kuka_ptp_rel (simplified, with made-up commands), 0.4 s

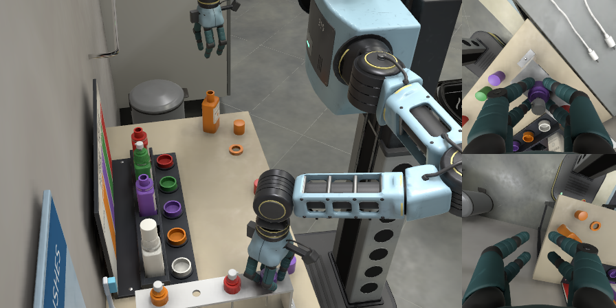R joints 114 86 -112 136 92 -90 -58, 336 -293 999, 0 0 -100, -32 95 0, 28, tips 19 -22 131, 19 22 131, -19 22 131, -19 -22 131. L joints 91 109 -105 126 -99 79 67, 301 435 917, 0 0 -100, 66 75 0, 11, tips 18 13 131, 19 -14 132, -19 -14 131, -19 13 132. Torso joints 722. Base. Camera 460 1059 1789, -10 -75 -66, -99 13 0

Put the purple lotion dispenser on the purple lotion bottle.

L: PTP_REL {A1 0.42, A2 0.47, A3 1.32, A4 0.40, A5 0.87, A6 1.51, A7 -0.26}
L: GRIP(0.0)
L: SET_thumb({thumb_x 0.0, thumb_y -9.9, thumb_z -5.0})
L: SET_index({index_x 0.0, index_y 16.0, index_z -7.8})
L: SET_middle({middle_x 0.0, middle_y 15.9, middle_z -6.9})
L: SET_ring({ring_x 0.0, ring_y -16.6, ring_z -7.8})
